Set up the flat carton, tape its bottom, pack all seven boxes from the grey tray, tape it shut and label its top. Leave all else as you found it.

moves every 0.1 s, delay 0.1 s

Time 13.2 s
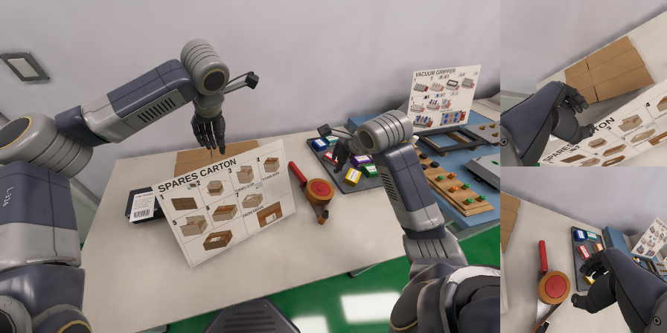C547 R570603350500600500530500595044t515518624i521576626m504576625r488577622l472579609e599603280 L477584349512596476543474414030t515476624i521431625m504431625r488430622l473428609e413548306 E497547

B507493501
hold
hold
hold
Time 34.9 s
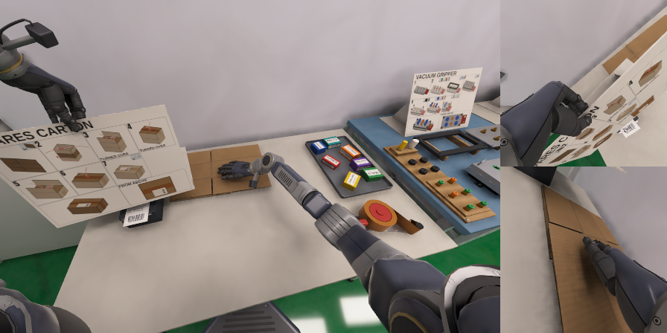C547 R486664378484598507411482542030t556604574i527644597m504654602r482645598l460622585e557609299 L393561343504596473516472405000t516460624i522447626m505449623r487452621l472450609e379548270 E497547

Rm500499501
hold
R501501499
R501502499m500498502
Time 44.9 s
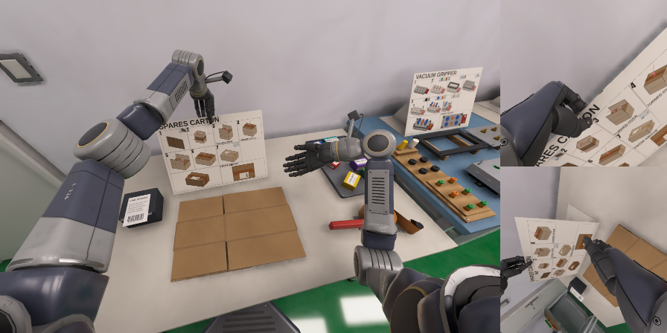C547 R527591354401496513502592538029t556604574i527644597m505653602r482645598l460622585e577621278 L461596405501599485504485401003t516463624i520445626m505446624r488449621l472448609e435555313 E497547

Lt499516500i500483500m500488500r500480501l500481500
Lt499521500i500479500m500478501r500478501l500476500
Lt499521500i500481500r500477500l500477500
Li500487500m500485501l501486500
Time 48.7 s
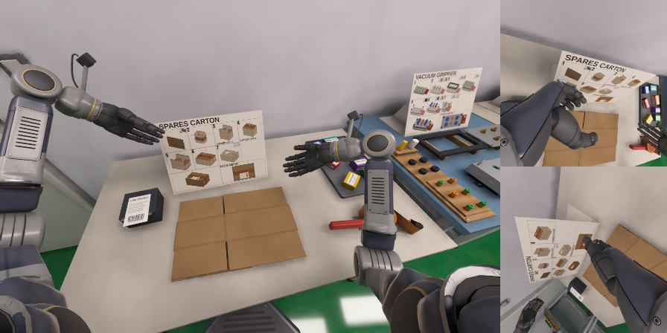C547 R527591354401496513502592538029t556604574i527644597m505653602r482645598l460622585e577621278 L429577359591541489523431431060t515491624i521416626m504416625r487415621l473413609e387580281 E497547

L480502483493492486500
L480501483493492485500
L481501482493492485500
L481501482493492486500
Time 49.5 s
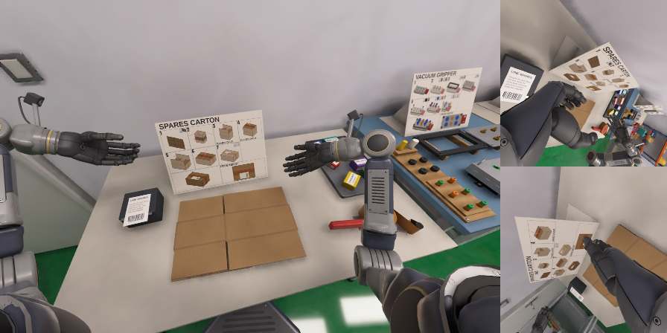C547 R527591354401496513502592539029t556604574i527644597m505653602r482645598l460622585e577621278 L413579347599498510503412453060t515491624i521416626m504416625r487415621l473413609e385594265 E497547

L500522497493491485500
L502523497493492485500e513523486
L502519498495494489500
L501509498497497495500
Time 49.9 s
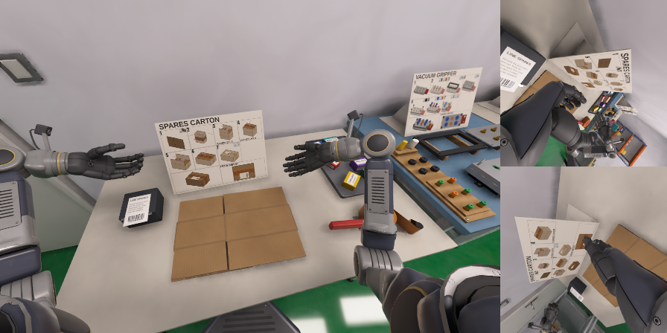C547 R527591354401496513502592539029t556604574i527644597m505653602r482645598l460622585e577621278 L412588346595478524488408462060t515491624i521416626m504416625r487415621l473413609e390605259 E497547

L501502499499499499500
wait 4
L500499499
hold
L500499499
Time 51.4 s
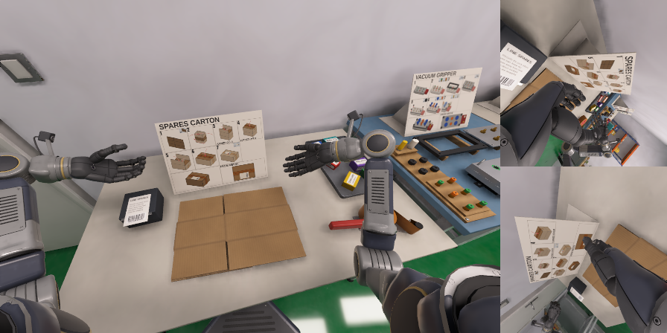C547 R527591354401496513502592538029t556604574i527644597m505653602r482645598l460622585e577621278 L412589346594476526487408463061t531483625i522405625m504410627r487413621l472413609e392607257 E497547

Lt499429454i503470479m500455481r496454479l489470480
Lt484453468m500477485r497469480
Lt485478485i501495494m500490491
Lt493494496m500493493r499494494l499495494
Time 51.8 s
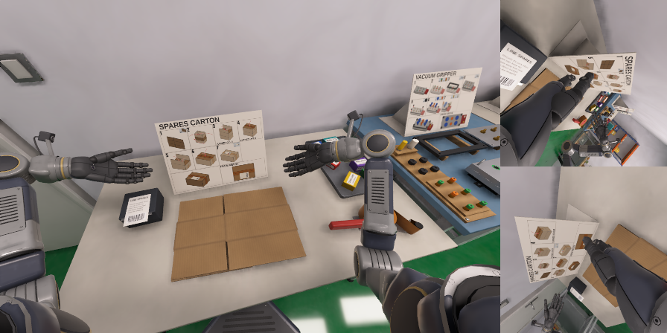C547 R527591354401496513502592538029t556604574i527644597m505653602r482645598l460622585e577621278 L412589346594476526487408463031t563402578i526359600m504354609r483361603l461382591e392607257 E497547

Lt497499500
Lt498499500i500499499 B494497501
Lm500499499 B484493504
B472487508
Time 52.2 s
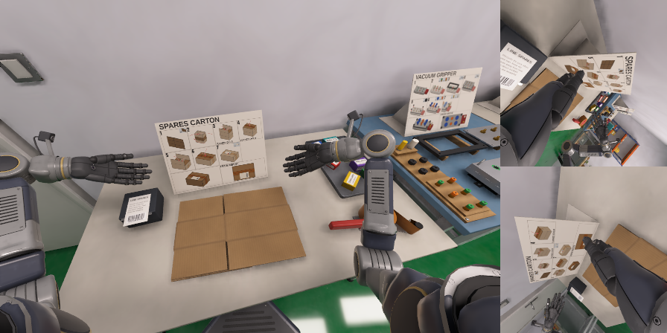C547 R527592354401496513502592538029t556604574i527644597m505653602r482645598l460622585e578621277 L412589346594476526487408463030t556396575i527357597m504347603r482355597l460377585e392607257 E497547

Lt501500500 B461482511
B453478512
Lt499500500 B447475514
Lt497499500 B444474515
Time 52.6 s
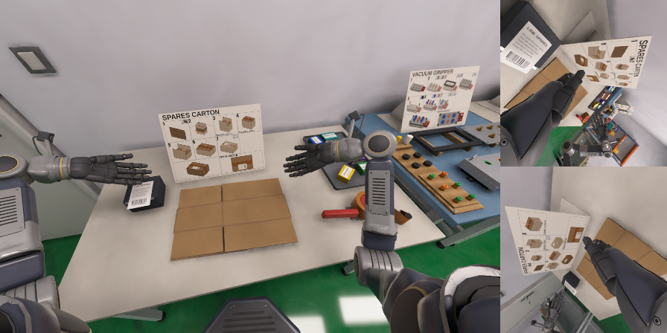C547 R527591353401496513502592539029t556604574i527644597m505653602r482645598l460622585e578621277 L412589345594476525487408463030t557397574i527356597m504346602r482355597l460377585e392607257 E497547

Lt496499500 B444474515
Lt499499500 B447475514
B452477513
B460481511
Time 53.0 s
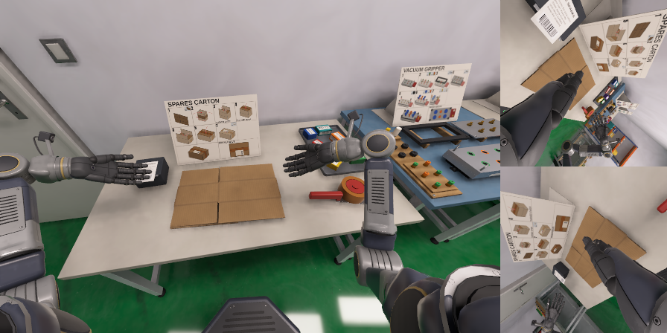C547 R527591354401496513502592539029t556604574i527644597m505653602r482645598l460622585e577621279 L412589346594476526487408463029t554395574i527356597m504346602r482355597l460377585e392607258 E497547

B470486508
B481491505
hold
hold
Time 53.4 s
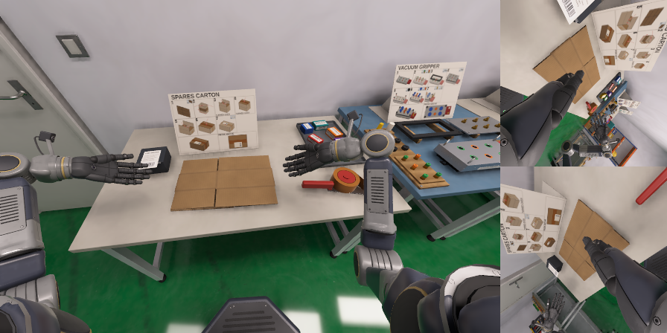C547 R527591355401496513502592539029t556604574i527644597m505653602r482645598l460622585e577621280 L412589347594477526487408463030t555396574i527356597m504346602r482355597l460377585e391607259 E497547

B500500500
R500503499 L500503499
R502508496e500509500 L502507496e500509500
R502514496e501517501 L502514496e499517501
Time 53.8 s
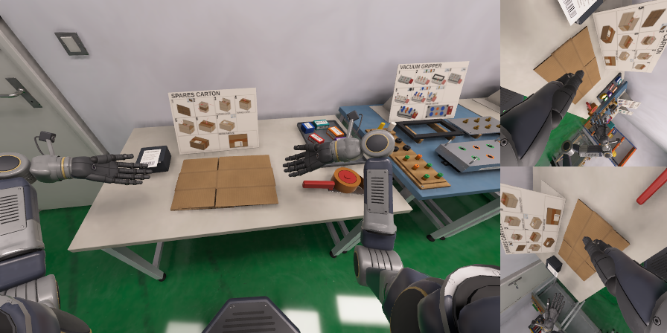C547 R527592354401496513502592538029t556604574i527644597m505653602r482645598l460622585e577621277 L412590346594476526487408463030t555396574i527356597m504346602r482355597l460377585e392607257 E497547

R500518499e501520503 L500518499e499520501
R500515501e500515502 L500514501e499515501
R500507500e500507501 L500507500e500507501
hold
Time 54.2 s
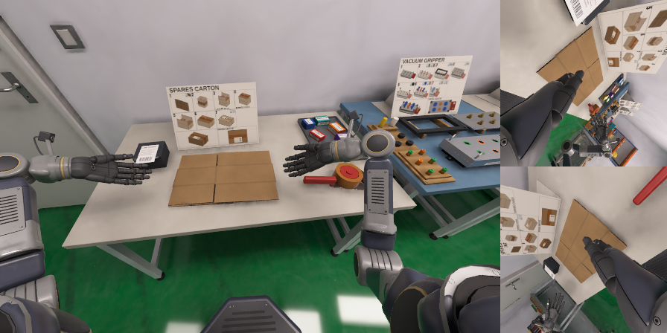C547 R527591354401496514502592538029t556604574i527644597m505653602r482645598l460622585e577621278 L412589346594476526487408463030t555396574i527356597m504346602r482355597l460377585e392607257 E497547

hold
hold
hold
R501519511500500499500 L502519511500500501500
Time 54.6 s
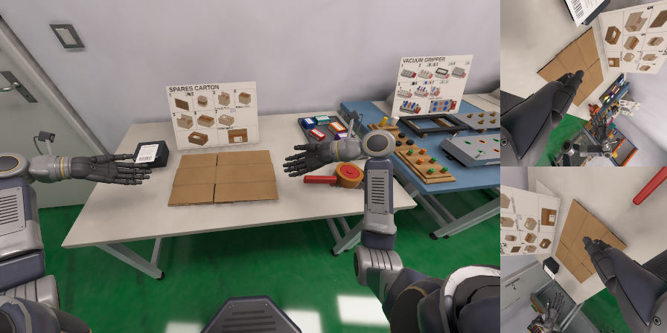C547 R527591354401496513502592539029t556604574i527644597m505653602r482645598l460622585e577621278 L412589346594476526487408463030t555396574i527356597m504346602r482355597l460377585e392607258 E497547

R502537523499500498500 L503538523500500502500
R502545527499499498500 L504547528500500502500
R502545527499499498500 L503546527500500502500
R501545526499500497500 L503546526499500503500
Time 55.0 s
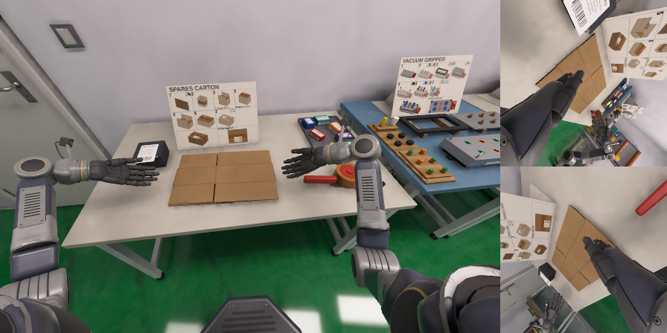C547 R527604362401498513503593538029t556604574i527644597m504653602r482645598l460622585e576621278 L413603355594478525489408463030t555396574i527356597m504347602r482355597l460377585e394608262 E497547

R501540524499501497500 L503542524
R501525514 L502525514500499502500
L501507504
hold
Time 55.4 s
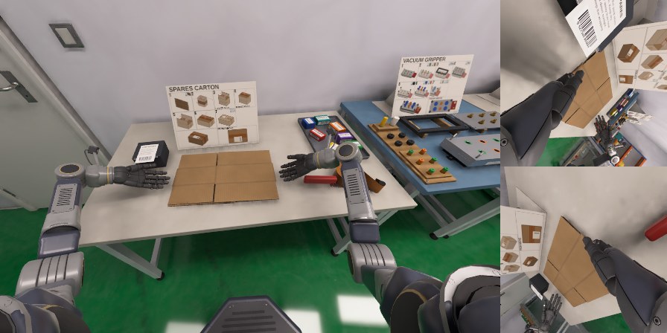C547 R528621372401501512506593536029t556604574i527644597m504653602r482645598l460622585e574620280 L414620364595481525491407463030t555396574i527356597m504347602r482355597l460377585e397607269 E497547

hold
hold
hold
R501500500 L500499500
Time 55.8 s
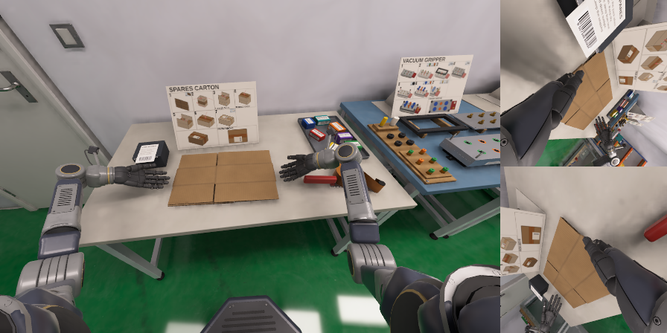C547 R528621372401501513506593536029t556604574i527644597m504653602r482645598l460622585e574621280 L414620364595481526492407463030t555396574i527356597m504347602r482355597l460377585e397607270 E497547

R501499500 L500499500
hold
hold
hold
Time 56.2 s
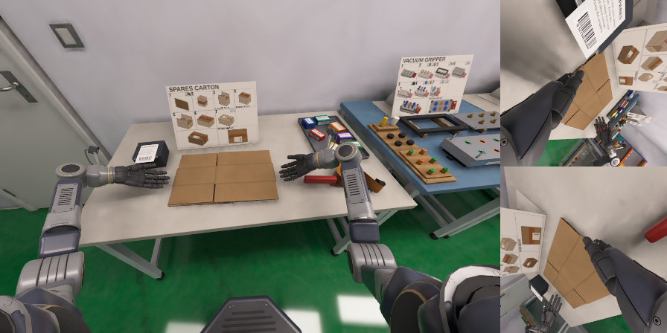C547 R528621372401502513506593536029t556604574i527644597m504653602r482645598l460622585e574620280 L413620365595481526492407463030t555396574i527356597m504347602r482355597l460377585e397607270 E497547

L501500499
L501503499
L501505499
L501505499
L501504499e498498501
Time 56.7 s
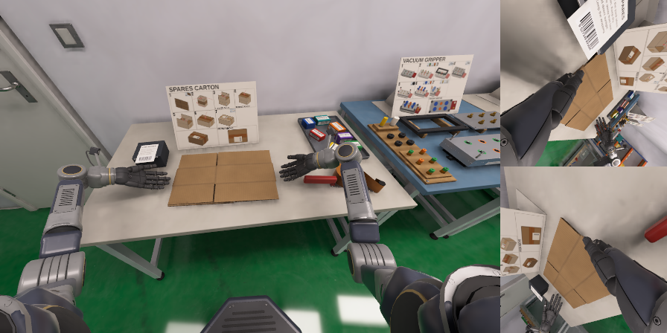C547 R528621372401502513506593536029t556604574i527644597m504653602r482645598l460622585e574620280 L414621365595481526492407463030t555396574i527356597m504347602r482355597l460377585e398607270 E497547

L501504499
L500504499
L501505499
L501505499
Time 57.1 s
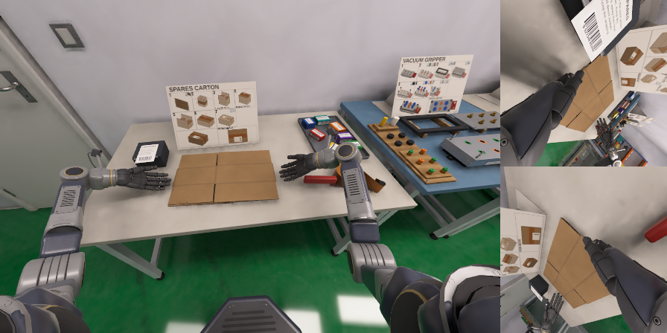C547 R528621372401502513506593536029t556604574i527644597m504653602r482645598l460622585e574620281 L414623365595481526492407463029t555396574i527356597m504347603r482355598l460377585e397607270 E497547

L501506499
L501499499r500499498
Lr499498498
Lm499498497r499498497
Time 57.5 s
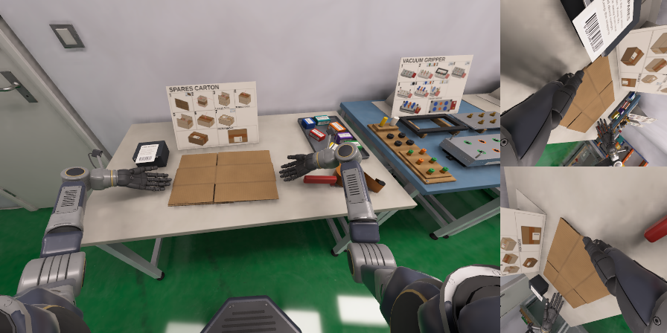C547 R528621372401502513506593536029t556604574i527644597m504653602r482645598l460622585e574620281 L414624365595482526492407463029t555396574i527356597m505348604r483356599l460377585e397607270 E497547

Lm499497497
Lm499497496
hold
R500500499 Lm499501500
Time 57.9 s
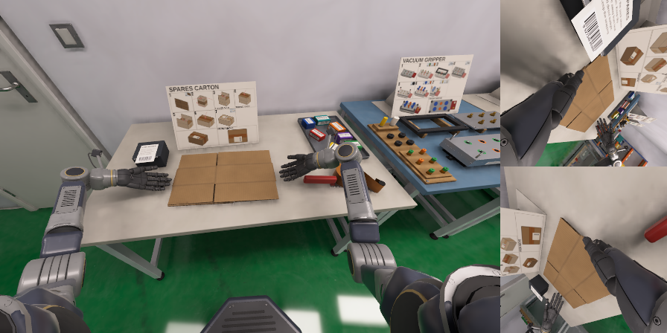C547 R528621372401502513506593536029t556604574i527644597m504653602r482645598l460622585e574620281 L414623365595481526492407463029t555396574i527356597m505347603r483355597l460377585e397607270 E497547

R494505499 L501500498499500497500m499497495r499500500
R488510498 L503500498500500494500m500499498
R484508498 L509499498m500499499
R484502498 L515499499
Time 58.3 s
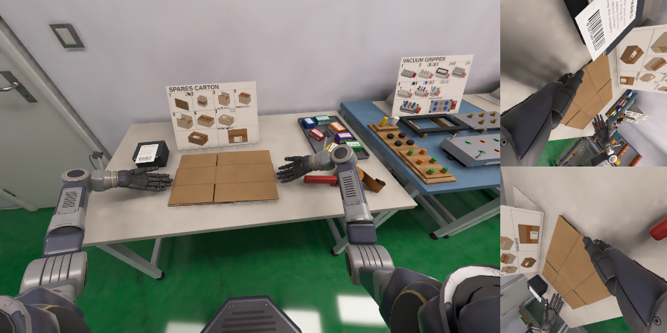C547 R524624372401502513506593536029t556604574i527644597m504653602r482645598l460622585e573621280 L414624364594477526487408463028t555396574i527356597m504349606r482356598l460377585e398607270 E497547

R488499498 L514498500m500497496r500498499
R489500497 L513499500m499498497r500500501
Rm499498503 L511498500m498499497r499501501
R493502499r498496504 L509495500r498501501
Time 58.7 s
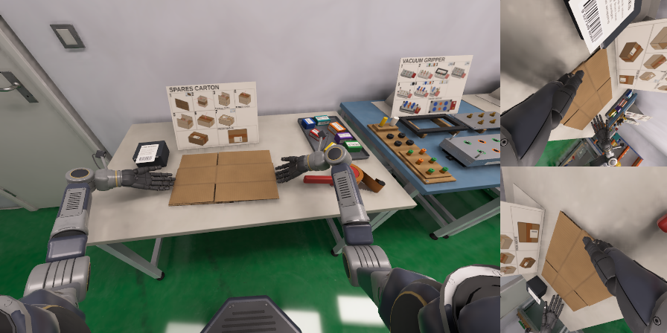C547 R521624372401504514509593537031t556604574i527644597m506657598r484648593l460622585e571622280 L418623365594479527490408463029t555396574i527356597m506347603r484353595l460377585e399610269 E497547

Rm498497505r498495505 L508488500500502496500m497498497
Rm498495506r498495506 L507481500m497500498r498504504
Rm497495506r498496505 L509474500500501497500m497504502
Rm497494506r498496505 L512469500500501498500m498504503r498505506
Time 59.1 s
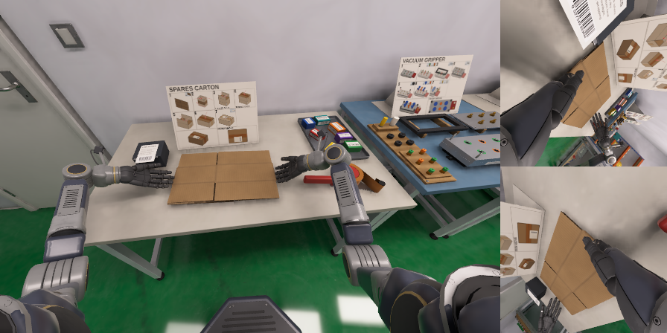C547 R521624372401505514510592537031t556604574i527644597m505656599r483648594l460622585e572622280 L419618365594480526490407464031t555396574i527356597m505344599r483352593l460377585e399609269 E497547

Rr498494506 L515466500501501499500m498504501r498504505e496495501
Rr498494507 L518464500501501499500m498505504r498505506
Rm497494507 L520462500500502499500m498505506r498506508
Rm497495506r498494506 L522463500500502498500m498506508r498507509
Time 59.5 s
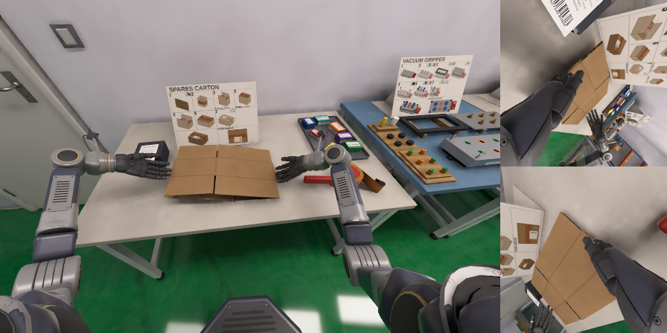C547 R521624372401506514511592537031t556604574i527644597m505655599r483647595l460622585e572622280 L423604365595485527495407464031t555396574i527356597m504343594r483350591l460377585e396607268 E497547

Rm497495507r498493507 L518475500501501497500r498508510
Rm497493508r497493508 L511490500m498506508r498510512
Rr498494507 Lm498506508r498511512
Rm497495506r498493507 L508499500500502495500
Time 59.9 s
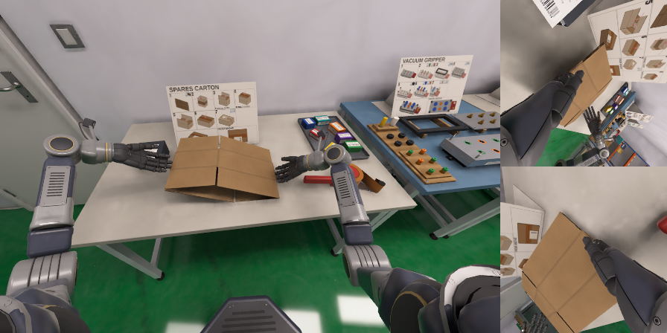C547 R521624373401506514511592537030t556604574i527644597m505655600r482646596l460622585e571622280 L426596365595487527498407464030t555396574i527356597m504345599r483353596l460377585e395605270 E497547

Rm497494506r498493508 Lm498505506r498510509
Rm497493507 L509500499m498502503r498508508
Rr499492508 L510498499m498503503
R491501497499498504500r499492508 L519483500500502495500m498503503r497507507
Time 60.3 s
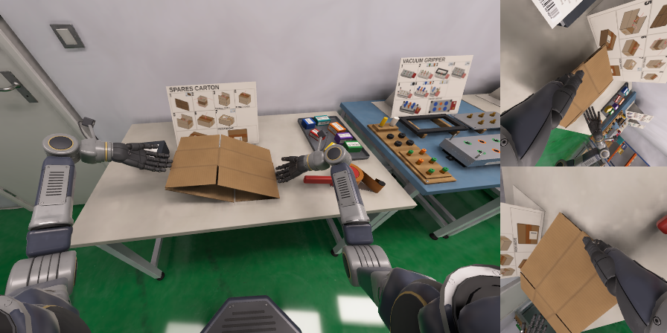C547 R521624373401506515511592537030t556604574i527644597m504654601r482646596l460622585e572622280 L426595365596488527498407464029t555396574i527356597m505347602r483355598l460377585e395604270 E497547

R490500496499498502500 L531466501500502496500m497504504e500493510
R489500496499498501500 L540459502m497503504e500491513
R490500497500498501500m498493507 L544460502
R491500497500498502500r499492508 L548464502r496506505
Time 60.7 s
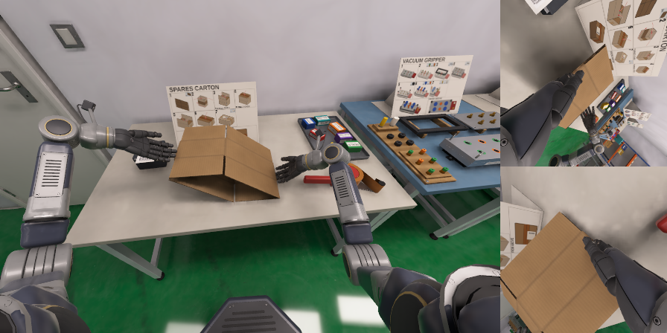C547 R520625372402511514515592537030t556604574i527644597m504654601r482645597l460622585e572622281 L435581366596489527500407464028t555396574i527356597m505349604r484357600l460377585e393600273 E497547

R492500498499499503500 L550469502r496504504
R493500498m498493508 L552474502r495502502
R495499498499498504500m498493508r500493508 L553478503499502495500m496496496r495500500e510493519
R498499498499498506500m498493507r500493508 L554482503m495493493r494497497
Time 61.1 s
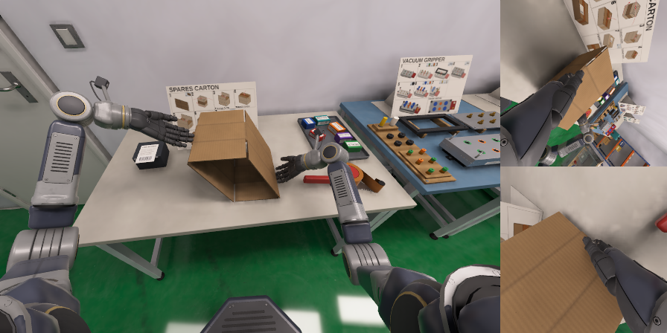C547 R520625372402513515517591537029t556604574i527644597m504653602r482644598l460622585e571621281 L454566367596488526498407463026t555396574i527356597m505354610r484363605l460377585e395595281 E497547

R500499498499499507500m498494506 L554486502499501498500m496492492r495496495
R503498498500499508500m499495505r500494506 L555491502499501500500m496492491r495495495
R505497499500499510500r500494506 L555495502498501501500m496491490e517489522
R507498499499499511500r501495505 L554499502498500502500m497491490r496497497e517488521
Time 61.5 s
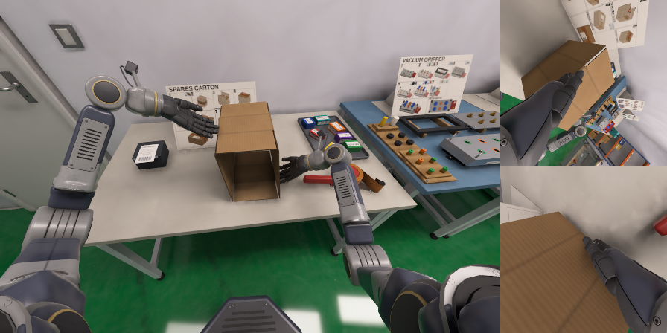C547 R522624372401507514511592537028t556604574i527644597m503650605r481642601l460622585e571622280 L476559369596488526499407463026t555396574i527356597m504353608r482361603l460377585e400590290 E497547

R509498499499499512500m500498502 L553504503499500503500m497491491r497496496e520489521
R511498499500500514500m500499501r501496504 L553509502499500503500m498492491r497496495e523492520
R513499499500501515500r501497503 L552513502498500503500m499492490r498495495e525493519
R516500499501501515500m501500500r501498502 L550518503498500504500m499491488r499495494e526495517
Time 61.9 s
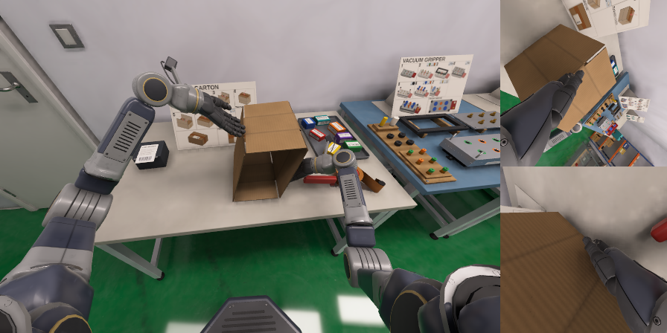C547 R527624372401489513495593536028t556604574i527644597m503649606r482640603l460622585e571622279 L499561370596493525502407464028t555396574i527356597m503351606r480359601l460377585e408584299 E497547

R518500499501501515500m501503497r501499501 L548521503499500504500m500491489r499495494e527497515
R518501499500501513500m501504496r502500500 L542523502499499504500r499494492e525498512
R516501499501502511500r500505494 L537520501500499503500m500494493r501497495e523499510
R514500498501502509500r499506494 L532520501500500503500m500496495r502498497e522500508
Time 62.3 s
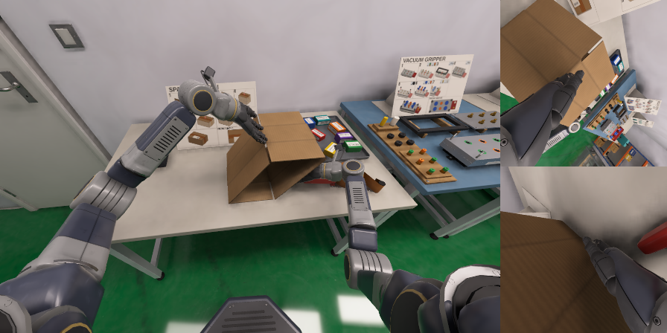C547 R534623372406469515477590537029t556604574i527644597m504652603r483639604l460622585e571623277 L519569371597498525507407465031t555396574i527356597m503343597r480355598l460377585e419583305 E497547

R513502497501501508500r499505495 L529519500499500503500m501498497r502499499e521500507
R510501498501501506500 L520514500r501500499
R505498499 L509507499500499501500m501500500r500500499
R505486503501502496500 L492496498m499500500
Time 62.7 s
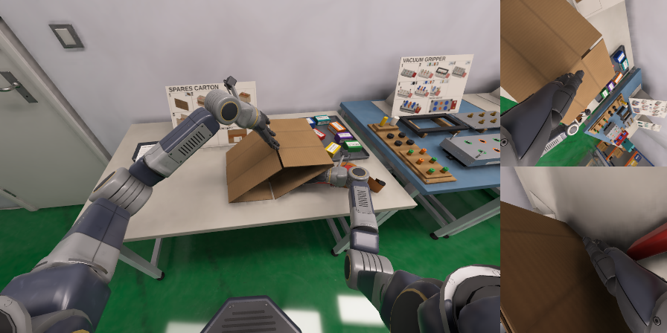C547 R539623371410459516468586539030t556604574i527644597m504653603r482645598l460622585e571624276 L530576372597501526510407465031t555396574i527356597m505343597r482356599l460377585e427583308 E497547

R507471507503503491500 L477486498m499500500r500499499
R506457506505503487500 L468478498m498502502r500499499
R503449503505503485500 L464476496m500503504r500499498e478492495
R499446499505503484500 L463478495m500503504r500498497e478492494
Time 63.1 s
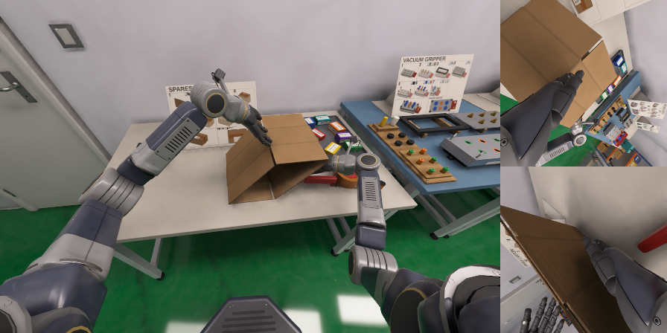C547 R542610374406472518482588545030t556604574i527644597m504653602r482645598l460622585e574622278 L521570371596502526511407465031t555396574i527356597m504344599r482357600l460377585e423582306 E497547

R495446496505503485500 L464482496e480495493
R487447495505502486500 L466486497e482498492
R480449495505502487500 L467490497
R475452495505502487500e509478522 L467492497m500499499
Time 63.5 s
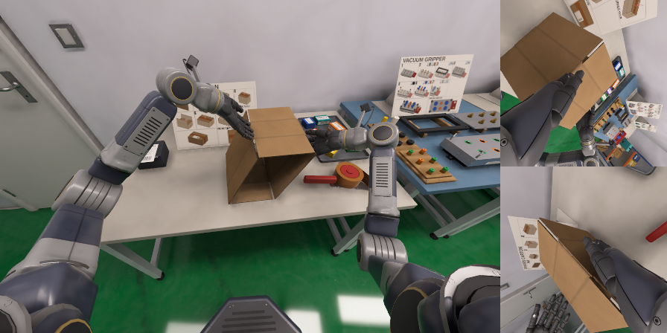C547 R539588373403493521504586551030t556604574i527644597m504653602r482645598l460622585e579616284 L505563370596502526511407465029t555396574i527356597m504347603r482355598l460377585e413580303 E497547

R472455494505501488500e508475524 L467494497
R469457494505501489500 L467496497m501499498r500498498
R465459495505501490500 L469498498
R465460500505501492500 L476500499r500496496
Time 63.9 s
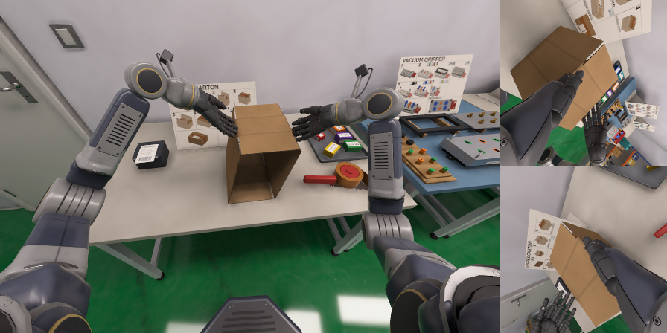C547 R526569371403509524521580557030t556604574i527644597m504653602r482645598l460622585e582606295 L492560369597501526511407465028t555396574i527356597m504350605r482358601l460377585e406580299 E497547

R465462504505501493500 L484502500m500496495r500496496
R463478503505501494500r500497503 L492503500m500496496r500497496
R462497500504501495500r500499500e487491511 Lr500495494
R474511499r500501499 Lm500495495
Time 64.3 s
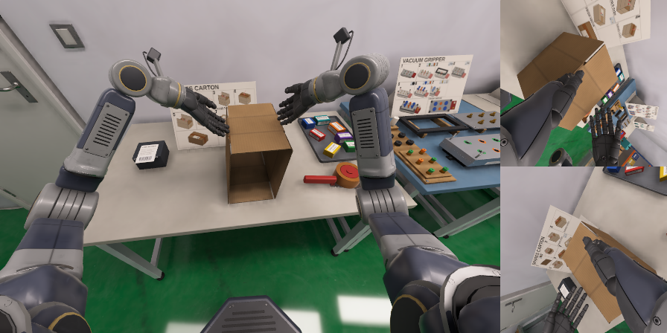C547 R510557372405517526530573562030t556604574i527644597m504653603r482643600l460622585e578593306 L486559369597501526510407466028t555396574i527356597m505350606r482359602l460377585e403581297 E497547

R490519499 Lm500494493r500494493
R498515499 Lm499493491
Lm499493491r500494492
Rl500499501 Lm498492491r500501500
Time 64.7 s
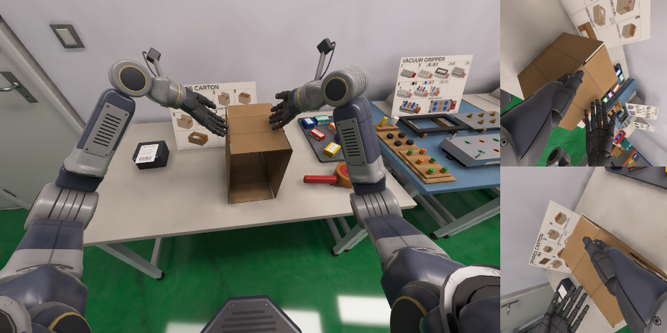C547 R506562372405518527532571563030t556604574i527644597m504653602r487644599l460622585e575596306 L486559369597501526511407465028t555396574i527356597m506350605r482353595l460377585e403581297 E497547

Rl500499501 L500503501m498492491r500502502
Rr495502498 L500502501m497492490r500502503
Rr494502497l500501500 L500494502499500502500m497491489
L499485503499500504500e500479507
